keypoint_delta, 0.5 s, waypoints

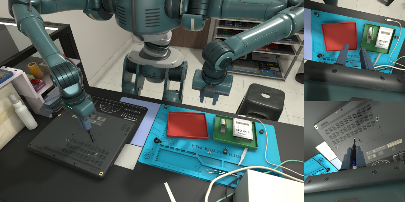R -245 498 436, 1 100 1, -82 0 58, 10. L 181 447 494, 10 96 25, 93 0 -36, 31. Base. Camera 625, -2 67 74, 100 3 0

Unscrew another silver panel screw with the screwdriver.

R500503501492500527508500471 L500500500 B500500500
